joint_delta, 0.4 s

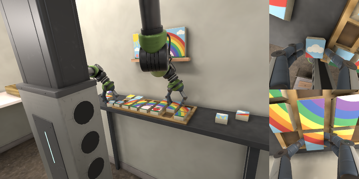R joints -20 8 73 -38 -93 -66, 490 -147 36, 6 1 -100, 1 100 1, 45, tips 0 -31 145, 12 31 147, -12 31 146. L joints 26 -13 95 40 -89 73, 365 281 32, 5 1 -100, 24 -97 0, 57, tips 0 38 145, 12 -37 147, -12 -37 146. Torso joints 816. Base. Camera -329 -454 408, 77 57 -29, 57 -82 -10

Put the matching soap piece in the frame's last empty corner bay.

R499502495499500502486t500503500i500497500m500497500 L500500500500500500491t500495500i500505500m500505500 B500500500
